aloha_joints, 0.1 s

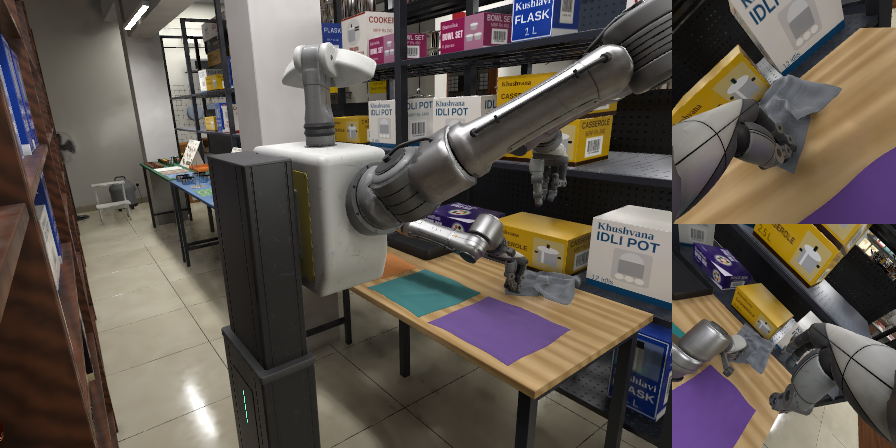R joints 125 79 -119 138 67 -49 79, 555 -192 340, 0 0 -100, 97 25 0, 49, tips 13 18 134, 26 84 135, 7 83 135, -11 43 72. L joints 58 20 -76 89 23 -75 82, 672 -50 17, 1 0 -100, -100 8 -1, 0, tips 19 -52 132, 27 -56 136, 7 -47 133, -11 -51 132. Torso joints 729. Base. Camera -399 -779 597, 50 82 -28, 84 -54 -6
[1.019, 0.357, -1.325, 1.557, 0.405, -1.311, 1.438, 0.00, 0.019, -0.052, 0.132, 0.027, -0.056, 0.136, 0.007, -0.047, 0.133, -0.011, -0.051, 0.132, 2.177, 1.370, -2.073, 2.416, 1.171, -0.850, 1.387, 0.48, 0.013, 0.018, 0.134, 0.026, 0.084, 0.135, 0.007, 0.083, 0.135, -0.011, 0.043, 0.072, 0.729, 0.000, 0.000, 0.000]

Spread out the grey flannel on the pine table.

[1.004, 0.410, -1.337, 1.623, 0.414, -1.269, 1.377, 0.00, 0.023, -0.084, 0.113, 0.019, -0.031, 0.124, 0.005, -0.040, 0.129, -0.011, -0.051, 0.132, 2.177, 1.370, -2.073, 2.415, 1.172, -0.850, 1.386, 0.48, 0.013, 0.018, 0.134, 0.026, 0.084, 0.135, 0.007, 0.084, 0.135, -0.011, 0.044, 0.072, 0.728, 0.000, 0.000, 0.000]
